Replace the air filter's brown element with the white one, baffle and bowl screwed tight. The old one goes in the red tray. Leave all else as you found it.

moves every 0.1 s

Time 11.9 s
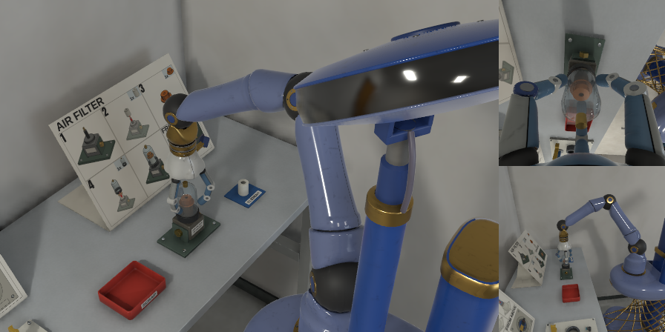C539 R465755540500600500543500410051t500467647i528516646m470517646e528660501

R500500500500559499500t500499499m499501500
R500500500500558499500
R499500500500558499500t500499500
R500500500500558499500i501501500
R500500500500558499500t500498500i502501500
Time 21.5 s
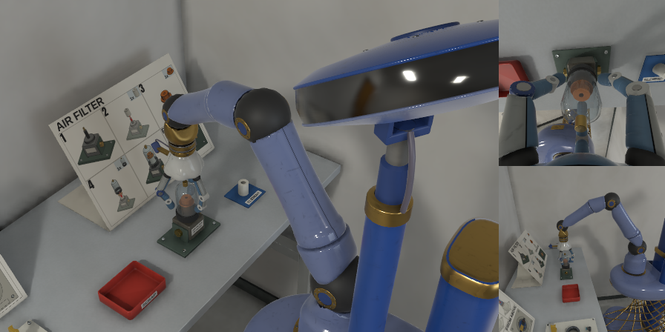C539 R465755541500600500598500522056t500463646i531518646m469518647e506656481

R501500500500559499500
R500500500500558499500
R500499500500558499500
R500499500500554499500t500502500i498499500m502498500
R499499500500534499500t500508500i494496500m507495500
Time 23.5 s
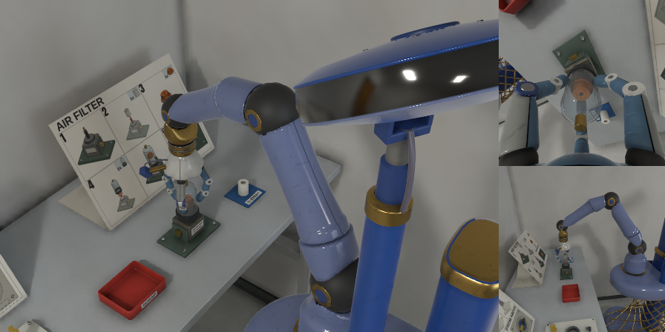C539 R465755541500600500511500599044t500469646i526515646m474514646e511655485

R501499500500441502500
R500499500500441502500e512500510
R500499500499442501500
R501499500499442501500
R501499499500442501500
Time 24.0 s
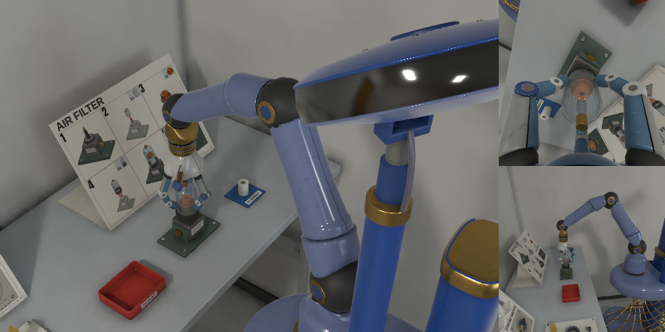C539 R465755541500600500412500548045t500469646i526515646m474515646e516656489

R501499500500442501500
R501499500500442501500
R501499500500442501500
R501499500500441501500
R501499500500441500500
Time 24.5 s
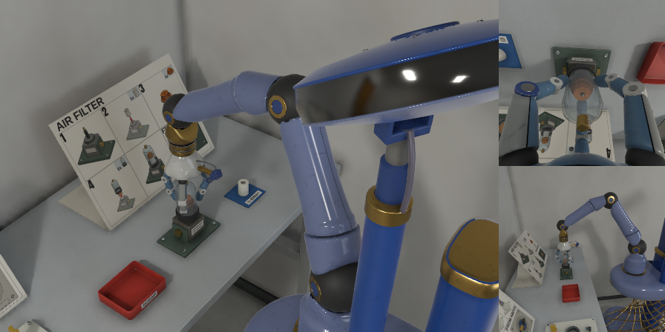C539 R465755541500600500416500445045t500470646i526516646m474515646e521656493

R501499500500442500500
R501499500500442501500i483487492m519490492
R501499500499442501500
R501499500500442501500
R501499500500441501500
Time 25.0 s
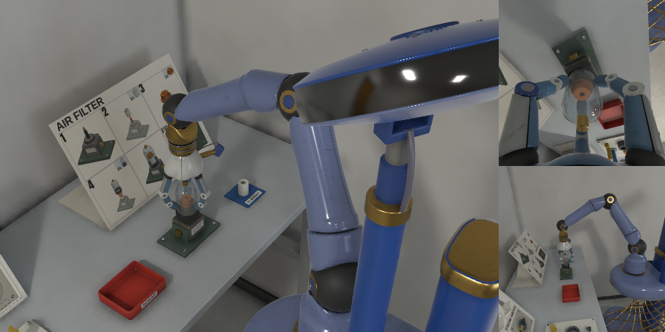C539 R465755541500600500507500400045t500469646i526515646m474515646e525658498

R501499500500442501500e513508514
R501499501500442501500
R501498501500445501500
R501497501500465500500
R500496500500487500500
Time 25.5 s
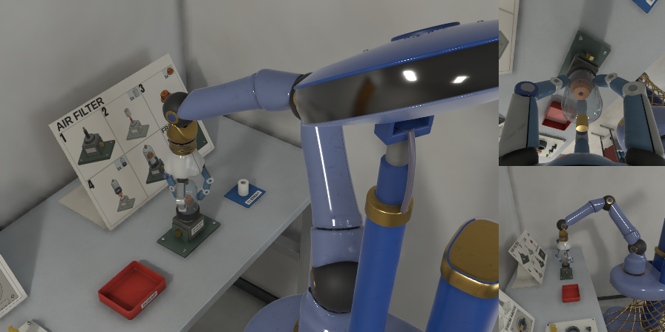C539 R465754541500600500579500439045t500469646i527515646m474515646e531662504

hold
hold
hold
R500489500500512500500
R500477500500526499500
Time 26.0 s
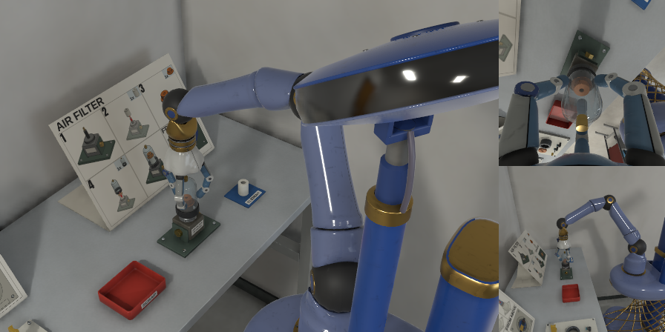C539 R465751541500600500572500431045t500469646i527515646m474515646e531661503

R501468500500540499500i482489492
R500464499500550499500
R502467491499556499500
R503474480499557499500
R506486466500557499500
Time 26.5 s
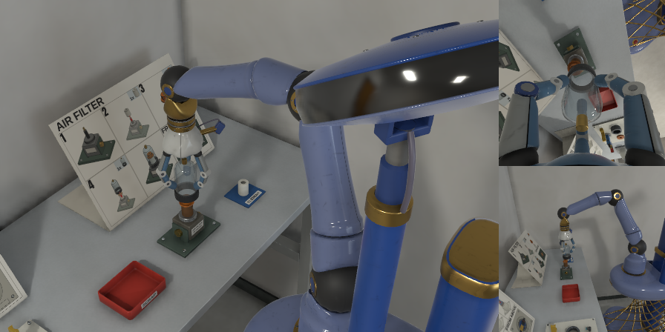C539 R466735535499600500486500401045t500469646i527515646m474515646e529653490

R509497455500557498500
R510511451500557498500
R509523454499556499500m518489493
R508534462499556499500
R507541469499557499500
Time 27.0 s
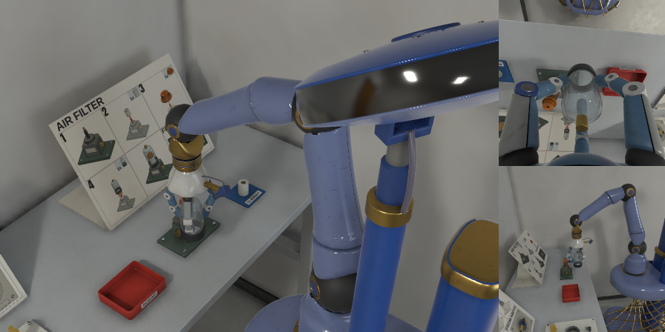C539 R470746512500600500407500463044t500469646i526515646m474515646e529645471

R505546478500557499500
R503547486500557499500
R501541493500557499500
R501535497500555499500
R501525499500541500500
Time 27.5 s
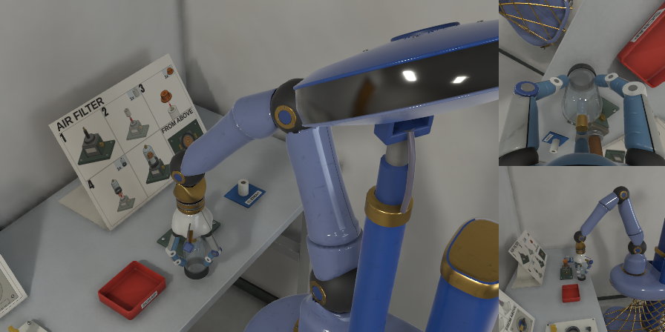C539 R471768507500600500419501559044t500469646i526515646m474515646e521648476

R500517500500525500500t500511496i486492494m514492494e492505509
R500509500500511500500t500504499i495497499m505497499
R500503500500503500500t500499500i501500500m499500500
Rt500499500i501501500m499501500
Rt500499500i501501500m498501500
Rt500498500i501501500m498501500
Rt500495500i505503500m494504500
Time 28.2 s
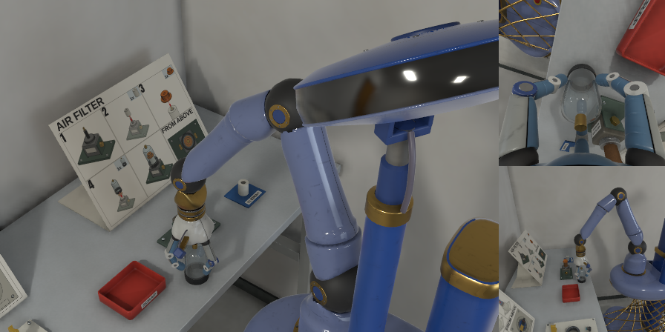C539 R471771507500600500429500571050t500466646i529516646m472516646e519650479

Rt500492500i507504500m493505500
Rt500494500m494504500
hold
hold
hold
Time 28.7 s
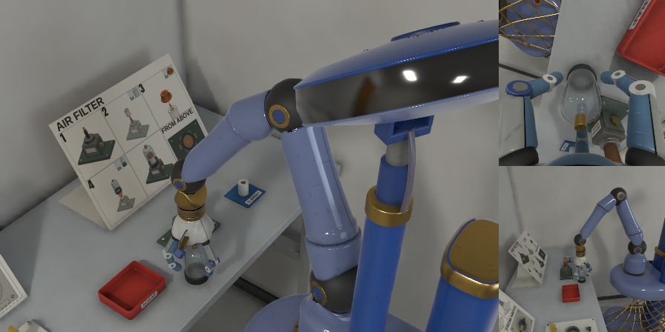C539 R470771507500600499429500570065t500459646i535520646m465520646e519650479

R500491500500511500500
R500482500501525500500
R500472500501539499500
R500465501500549499500
R500460502500555499500
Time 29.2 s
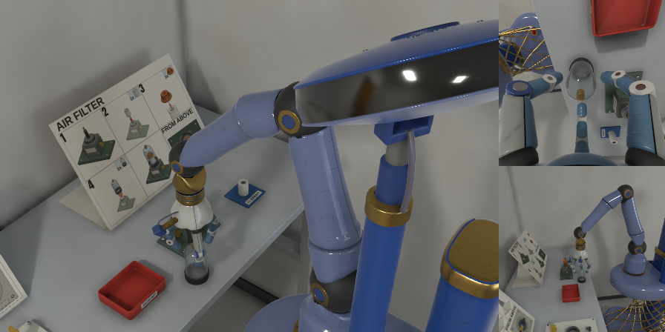C539 R470758507500600500484500599065t500459646i536520646m465520646e522646471

R499460505500556499500t500502500i498500500m502499500
R496464515500555499500t500508500i493497500m507496500
R495469525500555499500t500511500i490495500m510494500
R493478534500555499500t500511500i490494500m510494500
R492485541500556499500t500501500i499499500m502499500
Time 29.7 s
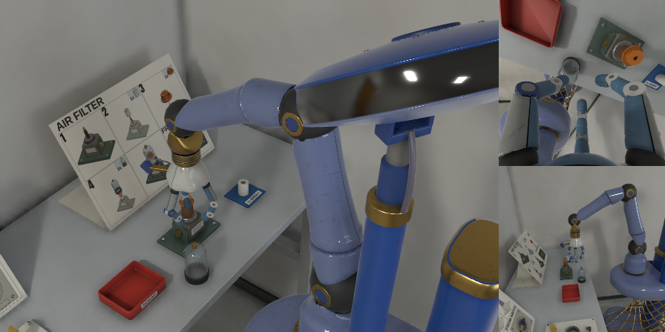C539 R469742518500600500576500565044t500470646i526515646m474515646e524645468

R491494545500556499500t500505499i493496498m507496498
R491501544501556499500t500503500i498499500m502498500
R492508539501556499500t500504499i496498499m504497499e482514524
R494514533501556499500t500507498i492495498m509495497
R496520523501556499500t500499501i502501501m499501501
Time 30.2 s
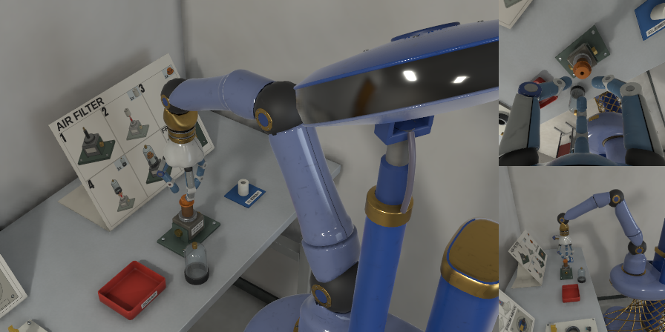C539 R466745539500600499595499468031t500476645i520512645m481511644e515652480

R497522512501553499500t500503500i497498499m504498499
R499518504501539500500t500497502i503502502m496503502
R500513501501524500500t500501501i500500501m500500501e488503495
R500508499501512500500t500506501i496498502m504497502e489502494
Rt500512500i491495501m509495501
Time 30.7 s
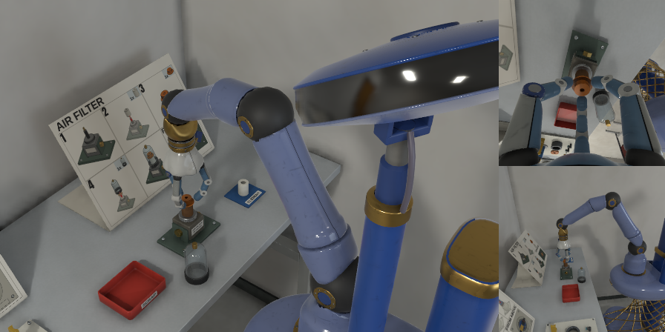C539 R465752541500600500566500425029t500478647i520512647m481511647e508655481

R501500500500500500500t500511500i490494500m509495500
Rt500503499i496498498m504498498
Rt500507496i492495495m510494494
Rt500512493i486492491m516491490
Rt500509495i490494494m512493493
Ri489494494
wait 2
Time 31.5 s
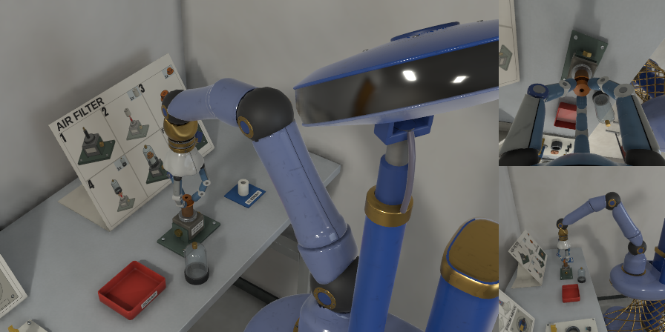C539 R465752541500600500567500425022t500482646i517510646m483509647e507655481

R501499500500475500500
R501499499500451501500
R501499499500440502500i489493494m513494493
R501499499500439502500t500511495i487492493m515493492
R501499499500439501500t500512494i486492492m516492491
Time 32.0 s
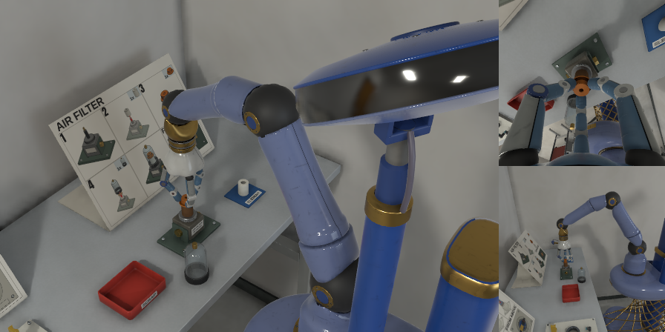C539 R465752541500600500600500495022t500481646i517510646m483508647e510655483

R501499499500439501500t500513494i485491491m517492490
R501499499500439501500
R501499499499439501500
R501499499499439501500
R501499499499439501500e512500510
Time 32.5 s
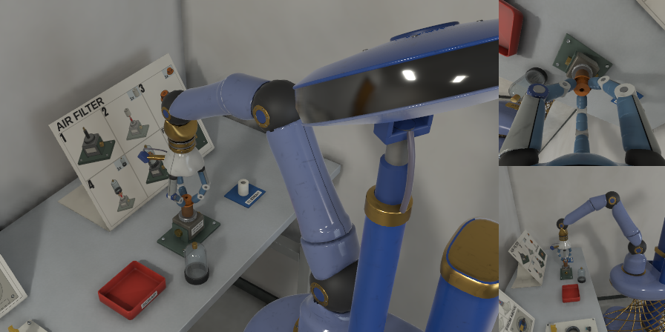C539 R465752541500600501549499587022t500482646i518510646m484509646e514655486

R501499499499439501500
R502499500499439501500
R501499500499439501500
R501499500499438501500
R501499500499439501500
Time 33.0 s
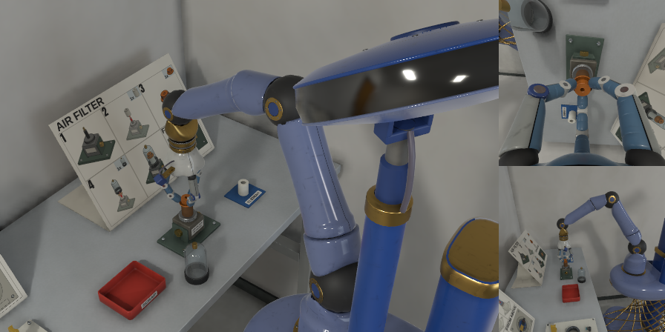C539 R465752541500600501443499582022t500482646i518510647m485510646e520655490

R501499500499440501500
R501499500499440501500
R501499500500438500500
R501499500500438500500e511506513
R500499500499439500500
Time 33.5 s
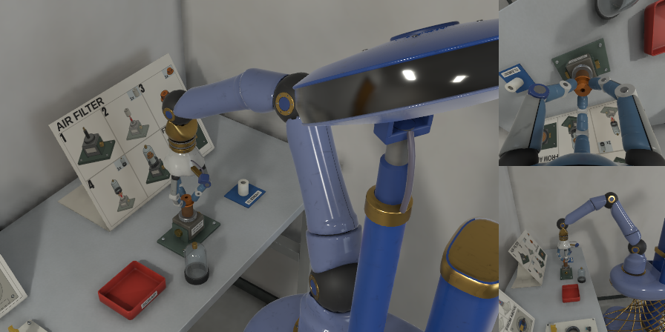C539 R465752541500600501401500484022t500483646i518511646m484510646e524657495

R500499501499440501500
R500499500500439501500
R500498500500440501500
R500498500500439500500
R500498500500439500500
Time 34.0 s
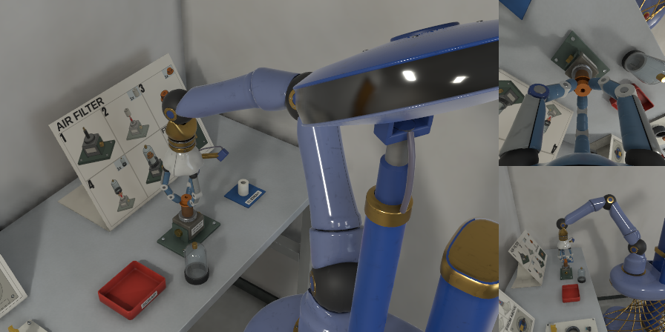C539 R465752541500600500471500404022t500483646i517511646m484510646e530660502

R500498500500440501500
R500498500500439501500e513510515
R500498500501440501500
R500498500501440502500
R501498500500443501500
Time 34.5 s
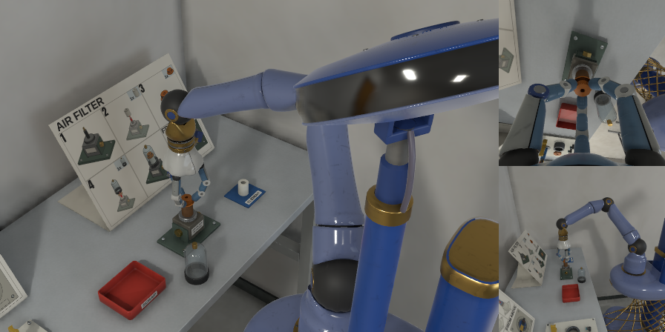C539 R464753540500600500572500431022t500483646i517511646m484510647e536666509

R501498500500464501500
R500498500500487501500
hold
R500498500500500500500
Rm517490491
R501498500t500507496i489493494m512493493e503503502
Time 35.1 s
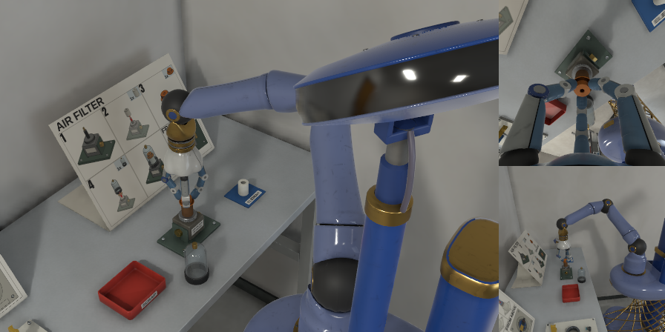C539 R465753540500600500591500458022t500483646i517511646m483510647e537668511

R502498500500501500500t500499499i498498498m503499498e506504504
R502498500500503500500t500494501i504501500m496502500e505504504
R502498500500508500500t500494501i505502501m495504500e503502502
R501499499500527500500t500494500i506503501
R500500499500548499500t500497500i503502501
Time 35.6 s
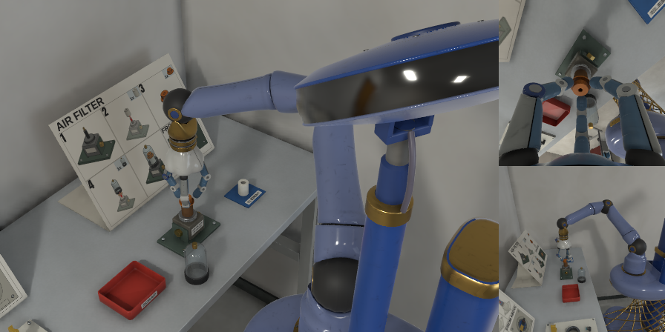C539 R465752540500600500582500442032t500476647i521512646m479512646e539669512

R499500499500558499500t500499500i501501500m499500500
R500500500500560499500t500501500
R500500500500561499500
R499500500500560499500m501500500
R500500500500561499500
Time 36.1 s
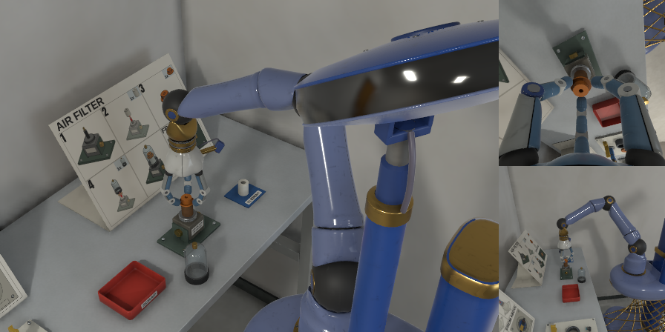C539 R465752540500600500487500401034t500475646i521512647m478512647e532662504

R500499500500561499500
R500499500500560499500
R500500500500560499500
R500500500500560499500
R500500500500560499500
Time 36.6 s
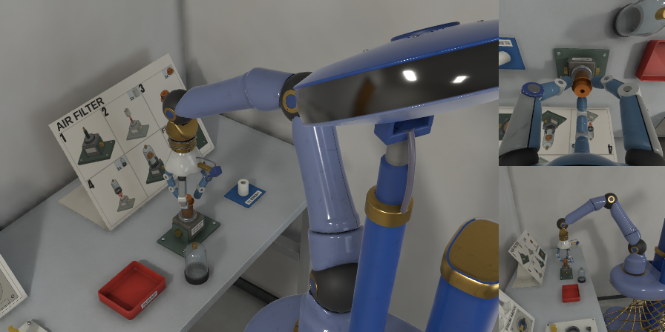C539 R465752540500600500405500468033t500475646i521512647m479512647e526657497

R500500500500560499500e492497492
R500500500500560499500
R500500500500560499500
R500499500500560499500
R500499500500560499500
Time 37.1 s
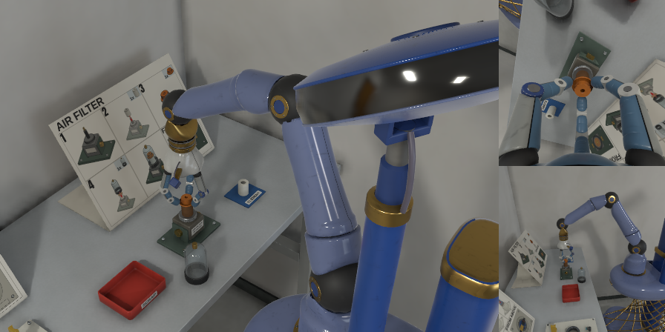C539 R465752540500600500429500571033t500475646i521512647m479512647e521656492

R500500500500560499500
R500500500500561499500
R500500500500560499500
R500500500500560499500e494499494
R500500500500561499500
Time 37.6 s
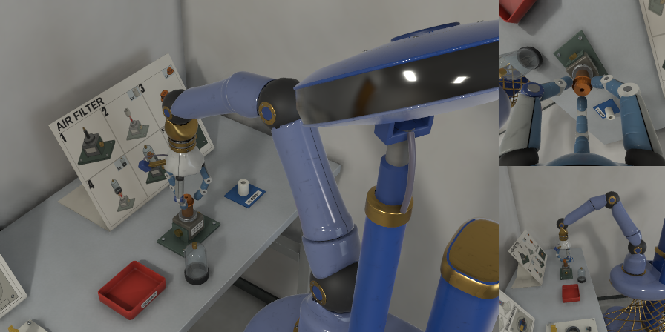C539 R465752540500600500531500595033t500475646i521512647m479512647e516655488

R501499500500561499500
R500499500500559499500
R500500500500560499500
R500501500500560498500
R500500500500560498500
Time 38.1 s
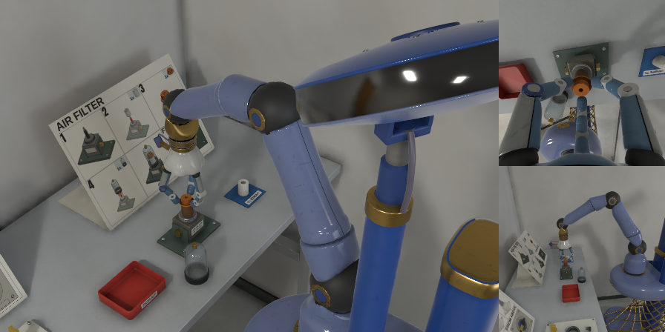C539 R465752541500600499599500514033t500475646i521512647m479512647e512655484

R500500500500560499500e494500494
R500500500501561499500
R501500500500556498500t500503500i498499500m502499500
R500499500500535499500t500508500i493496500m507496500
Rt500505500i496498500m503498500
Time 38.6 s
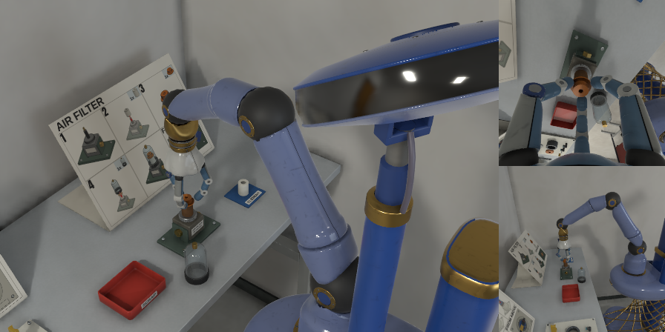C539 R465752541500600500568500427029t500478647i520511647m481511647e508655481

R500500500500500500500t500504498i494496497m506496497
R500500500500492500500t500508496i490494494m511494494
R500500500500472500500t500506497i492495496m509495496
R500499500500452501500t500507497i491495496m511494495
R500499500500442501500t500508497i489494495m512493494
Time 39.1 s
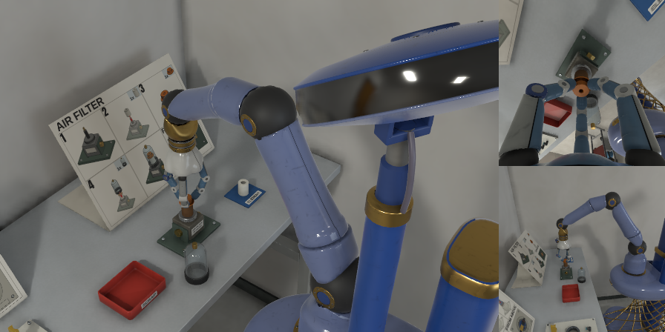C539 R465752541500600500590500456022t500481646i516509646m483509646e509655482

R500499500500439501500t500510496i488493494m514493493
R500500500500439502500t500511495i486492493m515492492
R500500499500439502500i486491492m516492492
R501500499500440501500t500511495
R501500499499440501500
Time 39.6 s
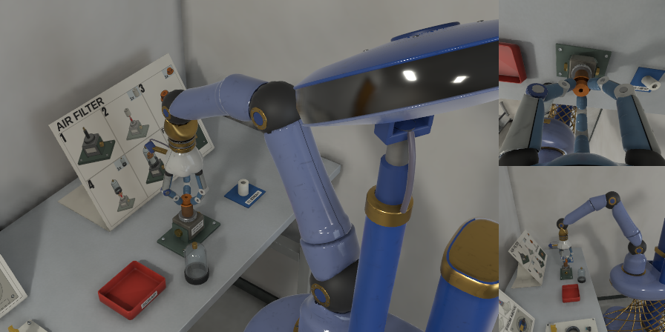C539 R465752541500600501580499560022t500481646i517509646m483509646e513655485

R500500499499439501500
R501500499499439501500
R501500499499440501500e511501510
R501500499499440501500
R501500499499439501500
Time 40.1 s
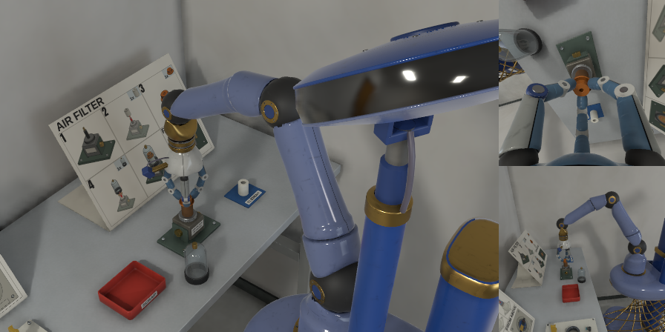C539 R465752541500600501492499600022t500481646i517509646m484510646e518655489

R501500499499440501500
R501500499499440501500
R501500499499440501500
R501500499499439501500
R501500500499439500500e511505513
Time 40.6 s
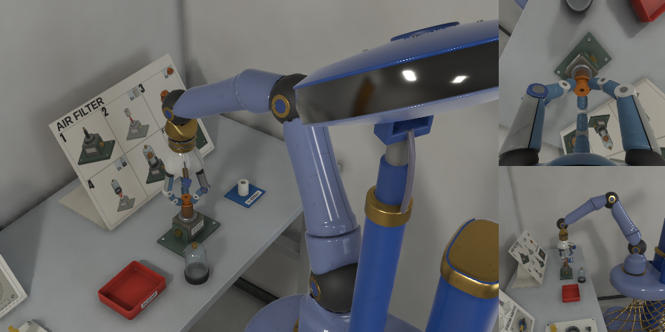C539 R465752541499600501404499526022t500482646i517510646m484510646e522656493

R501500500499440500500
R501500500499440501500
R501500500500440501500
R501500500500440500500
R501499500500440500500
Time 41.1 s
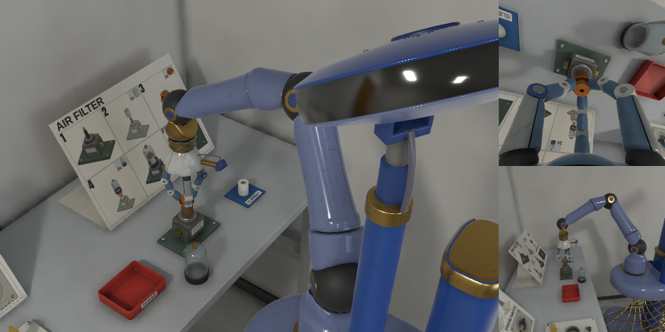C539 R465752540500600500433500426022t500482646i517510646m483510646e528659499

R501499500500439501500
R501499500500439501500e512509515
R501499500500439500500
R501499500501440500500
R500499500501440501500
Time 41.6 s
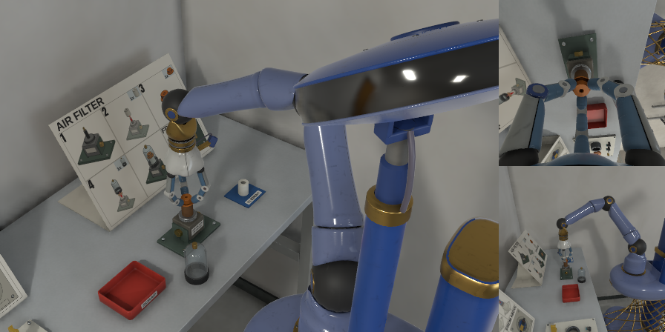C539 R465752540500600500537500407022t500482646i516510646m483510647e534663506

R500499500500440501500
R500499500500444501500e513517518
R501499500500464501500
hold
R500499500
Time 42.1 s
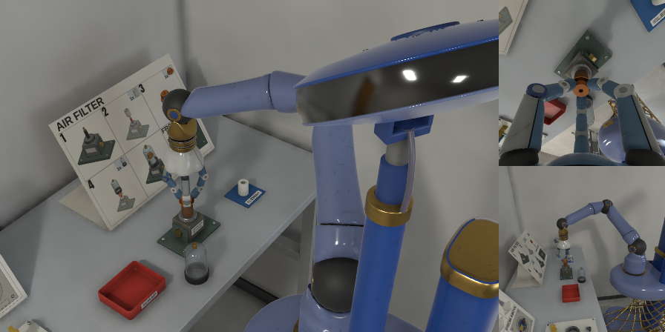C539 R465752540500600500591500458022t500481646i516509646m483509647e539669512

hold
Ri486492492
Rt500507497i490494495m511494494
R500499499500501500500t500500499i498499499m503499498
R500499499500502500500t500495501i504503501m497502500
R500499500500507500500t500494501i505503501m495503500
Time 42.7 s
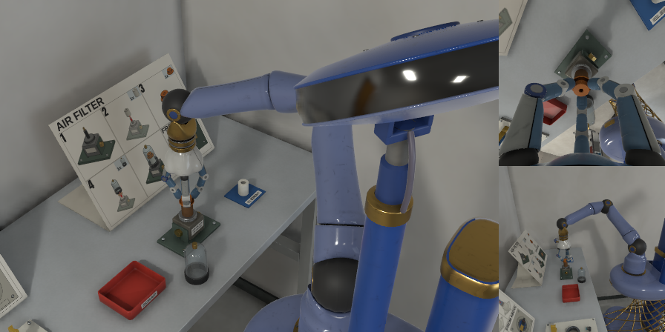C539 R465752540500600500589500455025t500478646i517510646m482510646e538669512

R500499500500527500500t500495501i506504501
R500500500500548499500t500498500i503502500
R500500499500558499500e491488487
R500500500500560499500
R501500500500560499500
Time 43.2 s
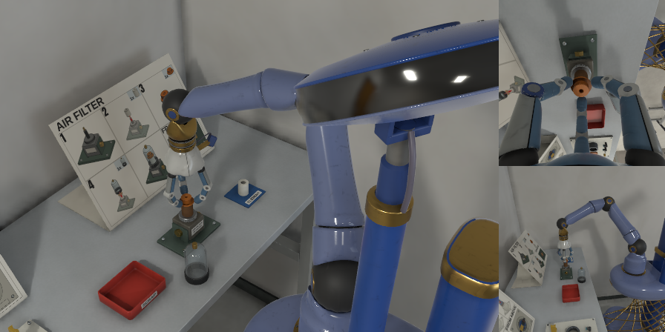C539 R465752540500600500530500405034t500475647i521513646m478512646e534664507

R500499500500560499500m501500500
R500499500500561499500
R500500500500560499500
R500500499500560499500e491494489
R500500500500561499500
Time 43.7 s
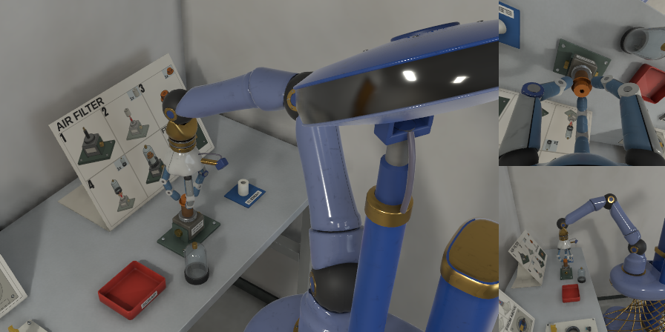C539 R465752540500600500421500439033t500475646i521513646m479513646e528659499

R500500500500561499500
R499499500500561499500
R500499499500560499500
R500500500500560499500
R500500500500560499500
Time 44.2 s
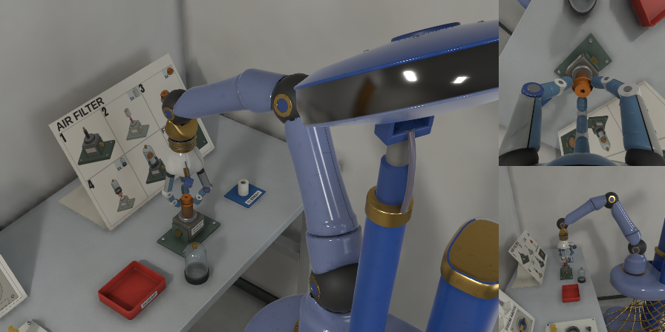C539 R465752540500600500410500544033t500475646i521513646m479513646e523656493

R500500501500560499500
R500500500500560499500e494498494
R500500500500560499500
R500500500500560499500
R500499500500560499500
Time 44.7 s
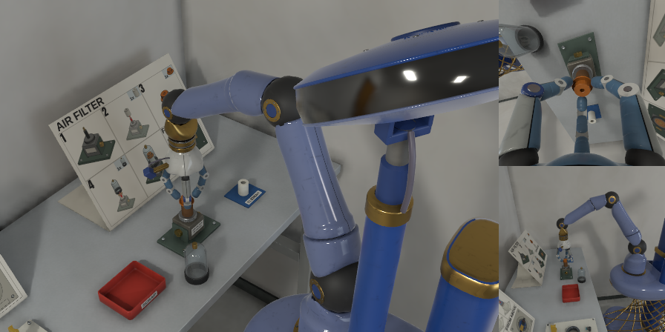C539 R465752541500600500499500600033t500475646i521513646m479513646e518655490

R500499500500561499500
R501499500500560499500
R500500500500560499500
R500500500500560499500
R500500500500561499500
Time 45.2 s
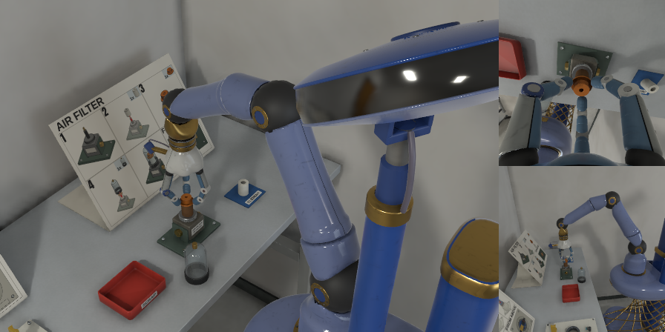C539 R465752541500600499589501546033t500475646i521513646m479513646e513655485

R500500500501561498500e494500494
R500500500500561498500
R501500500500560499500
R500499500500560499500
R500499500500556499500t500503500i498499500m502498500
